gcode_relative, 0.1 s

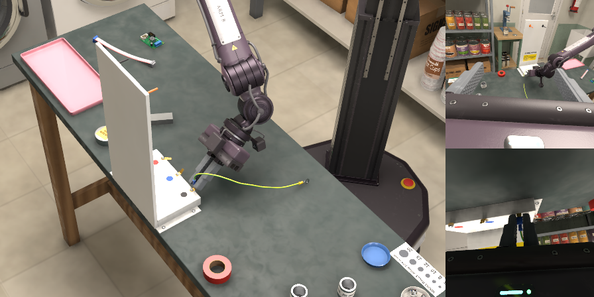R 552 -409 42, 57 -51 -64, 71 70 8, 9. L 487 111 433, 33 -93 -16, -94 -34 4, 110. Camera 1581 -222 1242, -69 -9 -72, -15 99 2

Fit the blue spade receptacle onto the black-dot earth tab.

T1 G91 G1 X1.2 Y0.9 Z-0.4 A-2.5 B2.6 C0.1 S0.1
T2 G91 G1 X0.0 Y-0.3 Z0.0
